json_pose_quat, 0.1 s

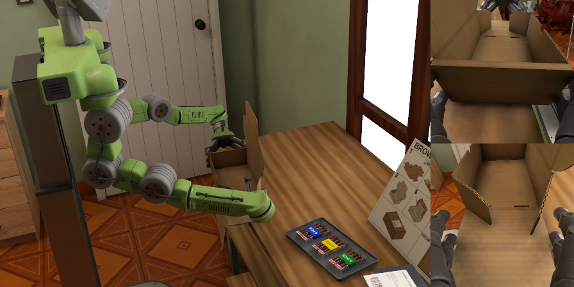R 478 -157 817, 9 88 -47, 99 -10 -1, 126, tips 19 -75 146, 18 75 146, -18 75 146, -18 -75 146. L 513 132 818, -11 -93 -35, -99 11 0, 126, tips 19 80 141, 18 -84 139, -18 -81 141, -18 80 142. Base. Camera 39 -1624 1842, 21 86 -46, 96 -28 -8
{"right": {"position": [0.478, -0.157, 0.817], "rotation": [0.347, -0.638, -0.572, -0.381], "gripper": 0.126, "thumb": [0.019, -0.075, 0.146], "index": [0.018, 0.075, 0.146], "middle": [-0.018, 0.075, 0.146], "ring": [-0.018, -0.075, 0.146]}, "left": {"position": [0.513, 0.132, 0.818], "rotation": [0.427, 0.547, -0.612, 0.381], "gripper": 0.126, "thumb": [0.019, 0.080, 0.141], "index": [0.018, -0.084, 0.139], "middle": [-0.018, -0.081, 0.141], "ring": [-0.018, 0.080, 0.142]}, "base": [0.000, 0.000, 0.000]}

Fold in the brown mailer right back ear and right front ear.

{"right": {"position": [0.479, -0.149, 0.817], "rotation": [0.343, -0.638, -0.572, -0.384], "gripper": 0.114, "thumb": [0.019, -0.064, 0.147], "index": [0.018, 0.063, 0.147], "middle": [-0.018, 0.065, 0.147], "ring": [-0.018, -0.064, 0.147]}, "left": {"position": [0.513, 0.132, 0.817], "rotation": [0.427, 0.546, -0.611, 0.382], "thumb": [0.018, 0.074, 0.144], "index": [0.018, -0.078, 0.142], "middle": [-0.018, -0.045, 0.150], "ring": [-0.018, 0.047, 0.150]}}
